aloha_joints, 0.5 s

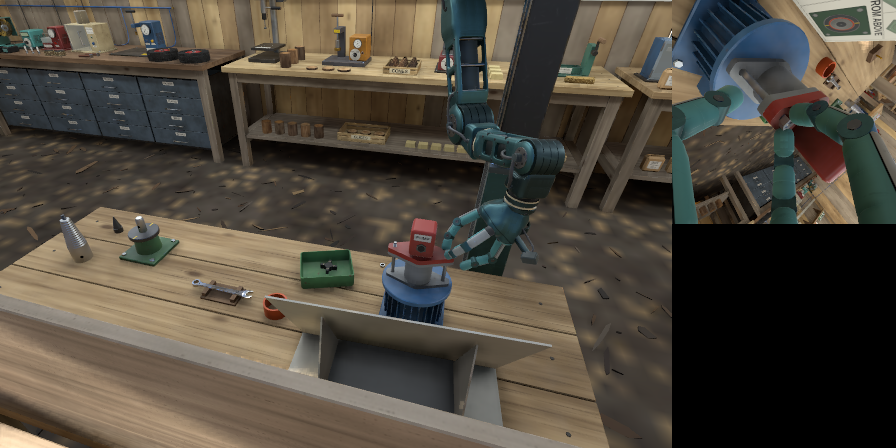R joints -118 23 81 -4 -105 102, -14 407 203, 68 18 -71, 69 19 70, 35, tips 0 -47 153, 12 7 153, -14 8 153. Torso joints 833. Base. Camera 3 1066 692, 29 -78 -56, -94 -34 -1
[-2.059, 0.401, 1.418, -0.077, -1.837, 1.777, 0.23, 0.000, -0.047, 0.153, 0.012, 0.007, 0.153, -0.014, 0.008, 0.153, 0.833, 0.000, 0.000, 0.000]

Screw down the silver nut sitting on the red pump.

[-1.957, 0.669, 0.945, -0.047, -1.670, 2.451, 0.13, 0.000, -0.047, 0.153, 0.007, 0.004, 0.150, -0.006, 0.003, 0.149, 0.833, 0.000, 0.000, -0.001]
